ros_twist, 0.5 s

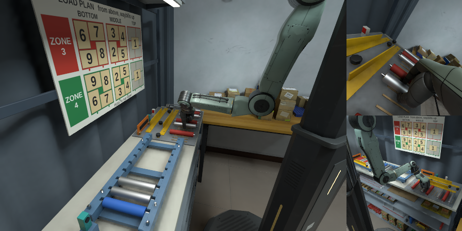R 498 202 888, 7 -5 -100, 77 -63 9, 13, tips 20 34 149, 21 80 150, 8 53 89, -13 48 79. Base. Camera -343 676 1385, 83 -38 -41, -41 -91 2

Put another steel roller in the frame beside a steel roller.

twist: {linear: {x: 0.000, y: 0.000, z: 0.000}, angular: {x: 0.00, y: 0.00, z: 0.00}}
gripper: {position: 0.000}
thumb: {thumb_x: 0.002, thumb_y: 0.018, thumb_z: -0.008}
index: {index_x: 0.003, index_y: -0.018, index_z: -0.008}
middle: {middle_x: 0.000, middle_y: -0.001, middle_z: -0.011}
ring: {ring_x: 0.000, ring_y: 0.000, ring_z: -0.011}
cmd_vel: {linear: {x: 0.000, y: 0.000}, angular: {z: 0.000}}
